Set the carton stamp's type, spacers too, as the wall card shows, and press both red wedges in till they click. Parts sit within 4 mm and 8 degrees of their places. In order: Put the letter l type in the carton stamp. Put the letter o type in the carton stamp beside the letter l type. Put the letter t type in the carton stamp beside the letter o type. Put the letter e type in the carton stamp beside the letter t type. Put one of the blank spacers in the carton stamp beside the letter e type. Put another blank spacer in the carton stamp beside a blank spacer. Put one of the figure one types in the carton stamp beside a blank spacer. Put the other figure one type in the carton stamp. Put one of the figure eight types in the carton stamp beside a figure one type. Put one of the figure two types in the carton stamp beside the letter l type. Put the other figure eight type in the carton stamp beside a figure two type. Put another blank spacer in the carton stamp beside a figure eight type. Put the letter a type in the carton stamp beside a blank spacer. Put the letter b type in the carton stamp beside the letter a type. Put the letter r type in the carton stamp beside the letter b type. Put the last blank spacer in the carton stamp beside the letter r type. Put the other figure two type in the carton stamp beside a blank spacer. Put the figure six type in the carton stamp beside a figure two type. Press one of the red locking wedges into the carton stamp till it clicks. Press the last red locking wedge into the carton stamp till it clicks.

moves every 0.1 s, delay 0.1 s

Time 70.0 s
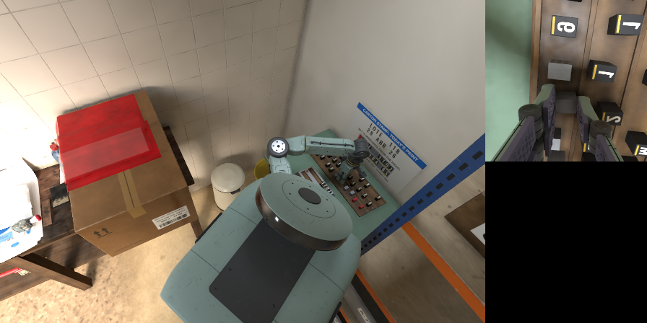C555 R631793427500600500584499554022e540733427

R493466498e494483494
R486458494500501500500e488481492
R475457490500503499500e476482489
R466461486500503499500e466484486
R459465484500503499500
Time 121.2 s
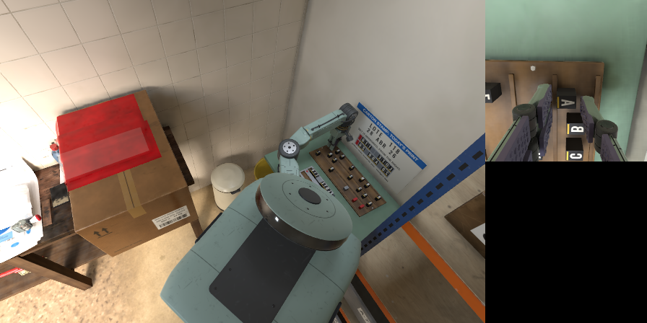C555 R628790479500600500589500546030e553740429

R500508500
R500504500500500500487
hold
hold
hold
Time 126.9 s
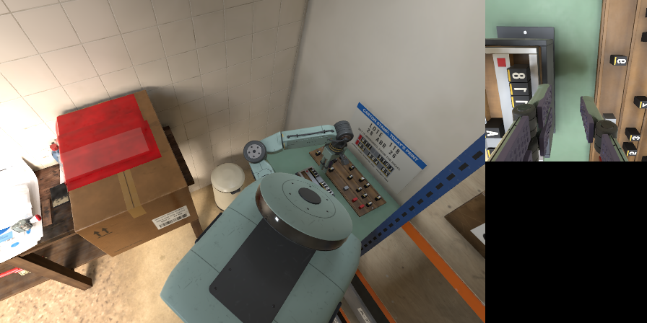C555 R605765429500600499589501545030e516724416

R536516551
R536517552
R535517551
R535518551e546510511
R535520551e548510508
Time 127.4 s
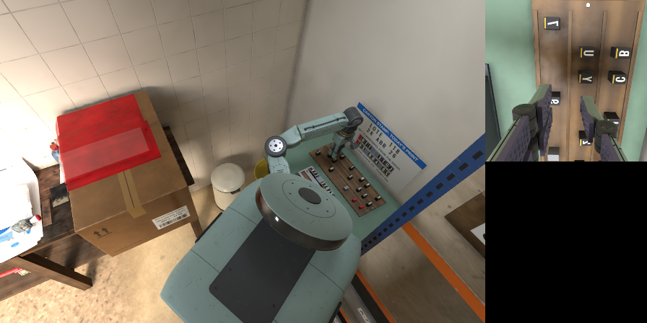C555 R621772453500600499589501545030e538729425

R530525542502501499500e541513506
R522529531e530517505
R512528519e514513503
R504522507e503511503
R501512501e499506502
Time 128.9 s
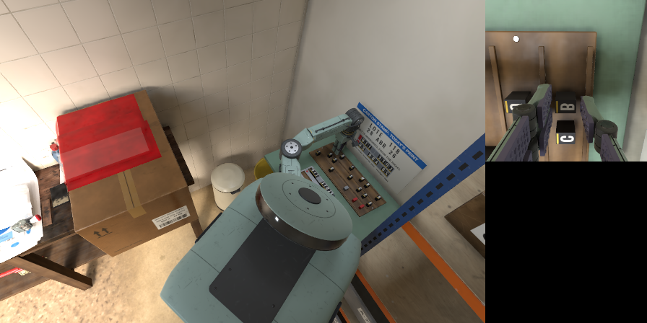C555 R634792473501600500590499544030e556740429

hold
hold
hold
hold
hold
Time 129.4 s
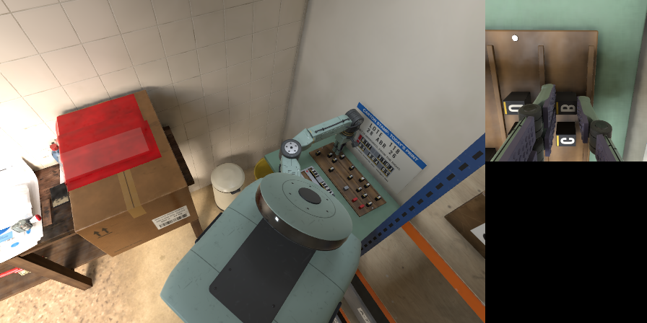C555 R635793473501600500590499544022e555740429

R500498500
R500489500
R499478499
R495469494e497482497
R490465487
R480467475
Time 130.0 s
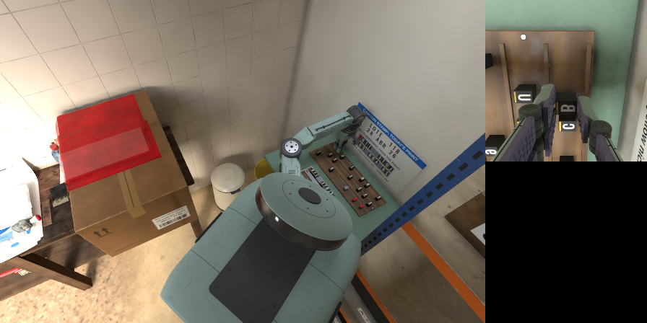C555 R634785472501600500590499544022e555736428

R472474464e459485493
R467478458500500499500e454485491
R465478456e453487488
R466480457e459490487
R466481456498499500500e460491485
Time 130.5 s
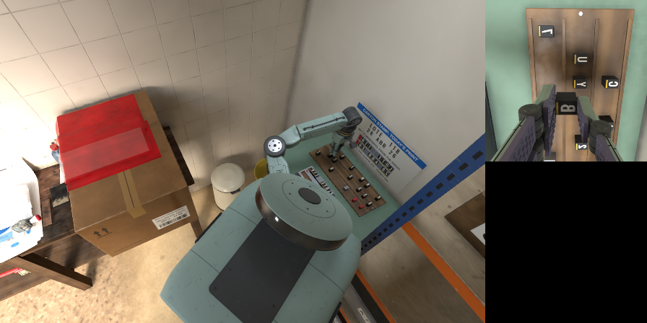C555 R619770453502600502590497544022e534728424

R466481456499499499500e461491483
R466482455e461492481
R465487455
R464493453499500500500
R464497453
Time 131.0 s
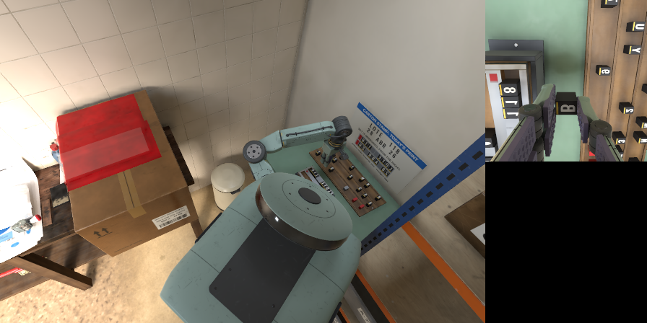C555 R602761430504600503589495545022e513723415

R466500456499500499500e464505477
R471505464e469507479
R479509473e478508485
R489513485
R496515493
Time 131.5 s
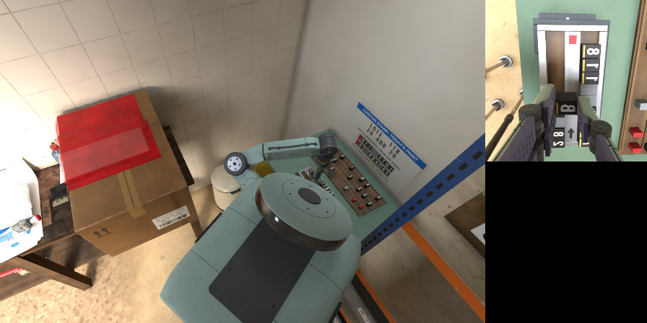C555 R585762410505600503589494545022e496727404

R499510499
R500504500
hold
R500500500
hold
R500501500
R500503500
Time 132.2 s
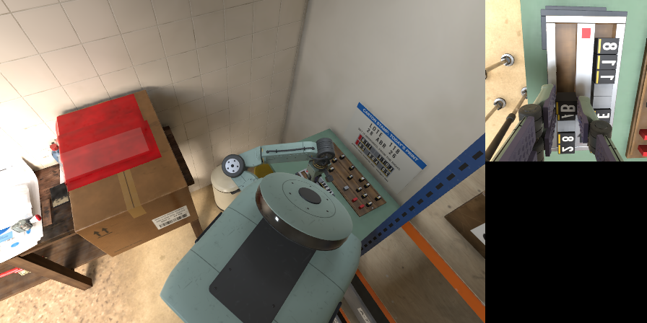C555 R584766408505600502589495545022e494729403

R500505500
R500506500
R500506500
R501505500
R501505500499500502500
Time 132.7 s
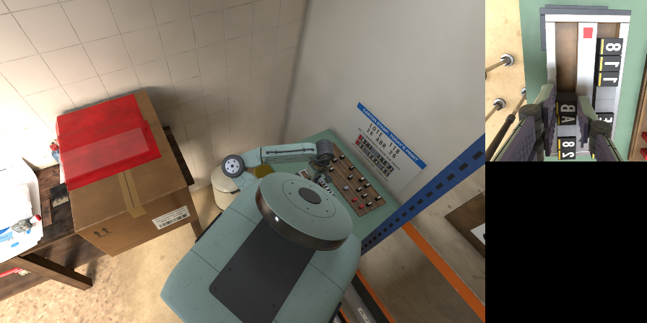C555 R584768408505600502589495545022e494730403

R501504500498500504500
R502503498
R503502497499500502510
R502501498500500501508
hold
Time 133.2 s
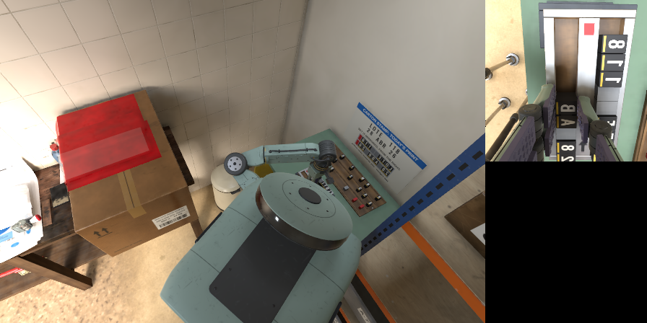C555 R585771407500600500589499545023e497729405

hold
hold
hold
R501490499
R505481499
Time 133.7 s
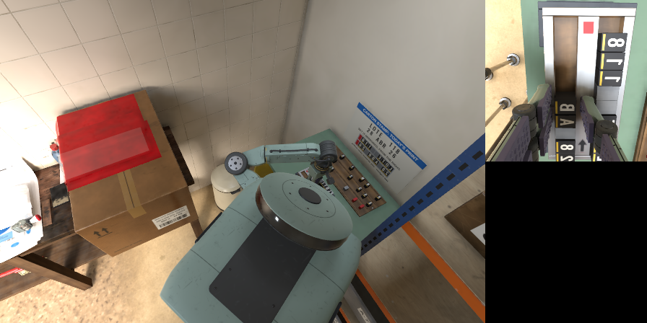C555 R585771407500600500589500545030e497729405

R520482499
R538490498
R553497496e550476522
R562500495
R565503495e566495527
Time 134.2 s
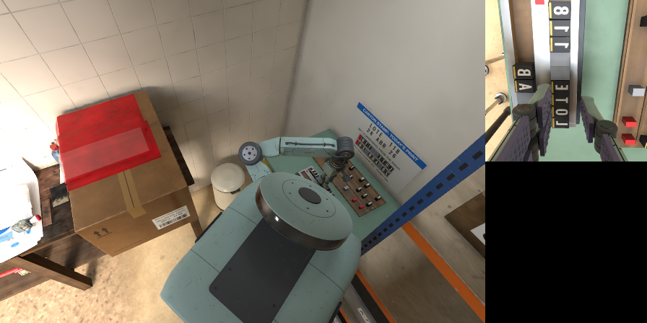C555 R600764406500600500589500545030e511720412

R564507496e567506526
R563513496
R563516495
R563517495
R563517496
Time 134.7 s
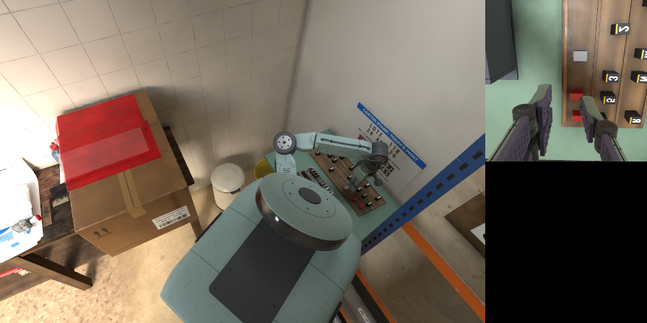C555 R633769404499600500589501545030e546719423

R563518496e559507498
R560519496e556508494
R551524497500501499500e547513494
R539529498e535516496
R521528499
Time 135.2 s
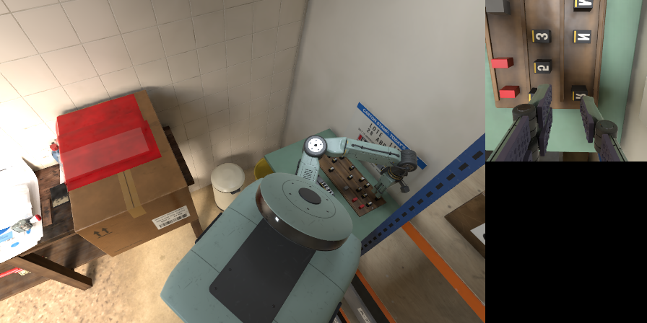C555 R666780401499600500589501545030e577723421

R508523500
R501513500
R500505500
hold
hold
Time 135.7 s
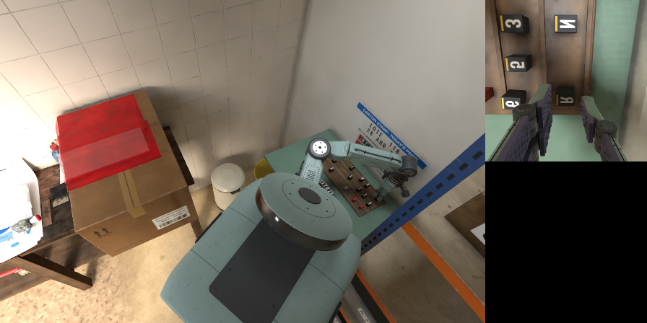C555 R670788401500600500590500545030e582728421

R499504501
R499507501
R499509500
R500509500
R500507500
R500505500500500500487
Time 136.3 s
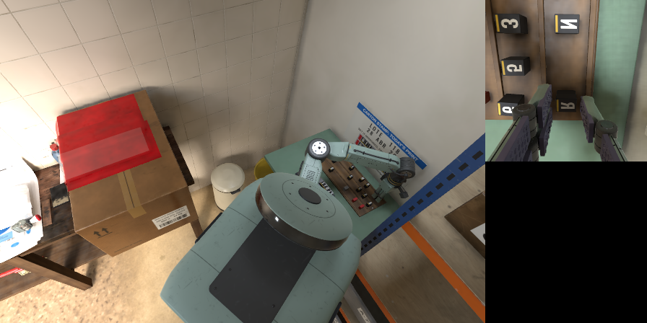C555 R670791401500600500589500545030e582730422

hold
hold
hold
hold
hold
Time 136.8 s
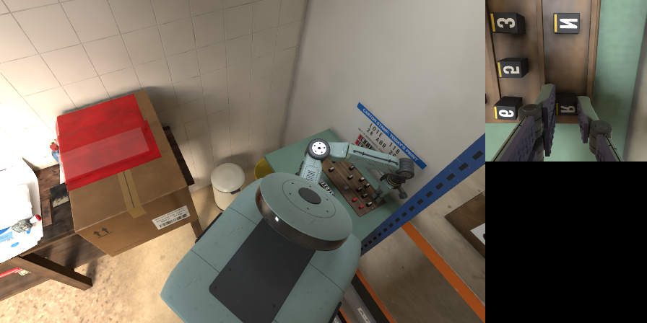C555 R670793401500600500589500545022e582730422

R500498500
R500488500
R498476500e497487497
R491467501e490481497
R480464502
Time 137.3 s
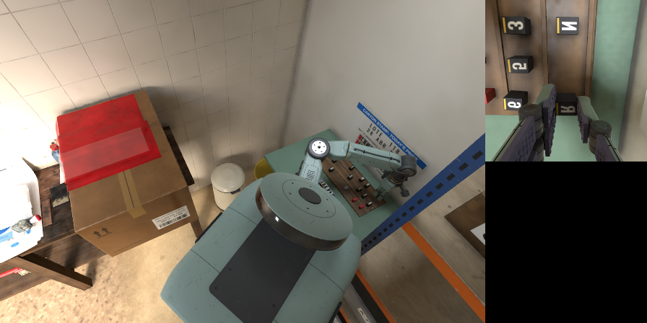C555 R669786401500600500589500545022e582728422

R464469504500500499500
R450474506
R444479507500500500500e447503509
R443480507e447507507
R441481508500499500500
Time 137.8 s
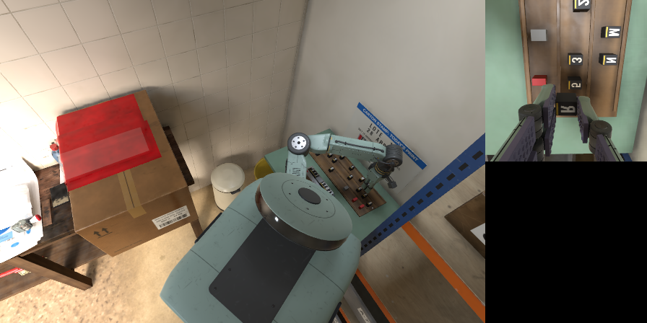C555 R647771404502600501589498545022e561722424

R441480507
R440481507500500500500e440496490
R441484507e440495485
R440488507500500500500e440502482
R440493507
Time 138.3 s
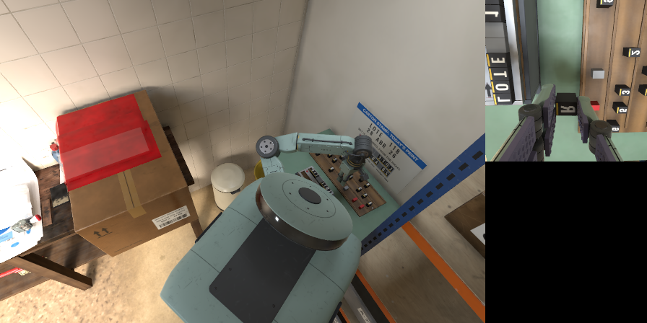C555 R618762407504600502589496545022e529722421

R439498508500500500500e441514476
R440500508e440505466
R449504506e448499463
R461508504500500501500e462505471
R478514503e479510485
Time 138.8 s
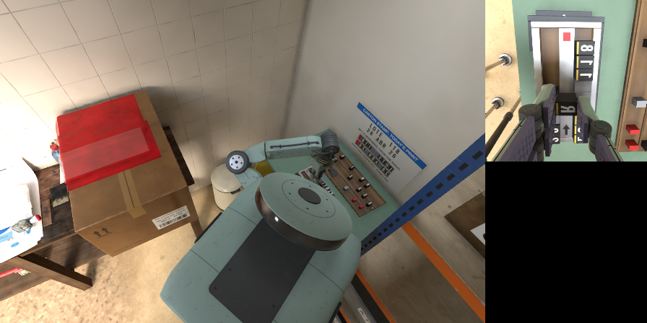C555 R586761411505600502589494545022e499726406

R492515502500500500500
R499511500
hold
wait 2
R500501500
R500502500
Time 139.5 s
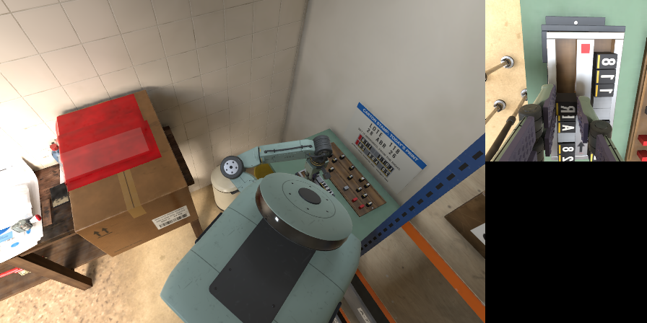C555 R582766411505600502589494545022e493730402

R500504500
R500505500
R500505500
R501505500
R501506500499500502500
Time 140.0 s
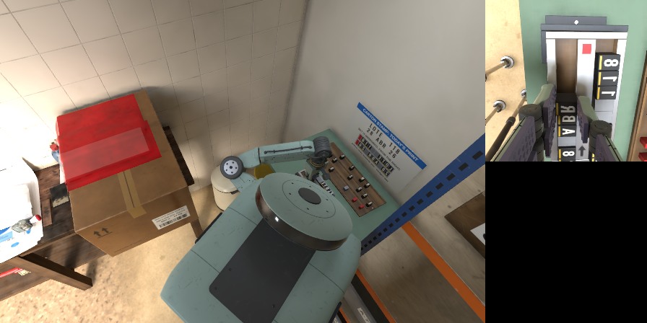C555 R582768411505600502589494545022e493731402

R501505501499500503500
R502503500499500504500
R502502498499500503510
R502501498499500501508
R501501499
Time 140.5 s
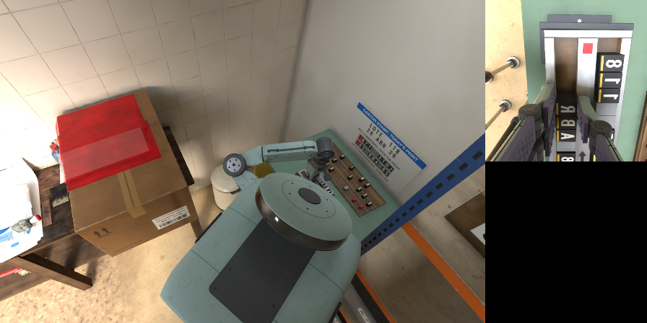C555 R583771411500600501589500545022e495729404

R500500499500500500500
hold
hold
hold
R501490500
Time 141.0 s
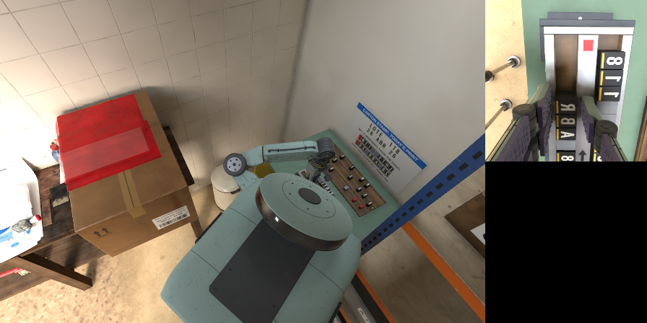C555 R583771411500600500589500545030e496729404

R504482501
R517484501
R533490503
R548496504
R557500505
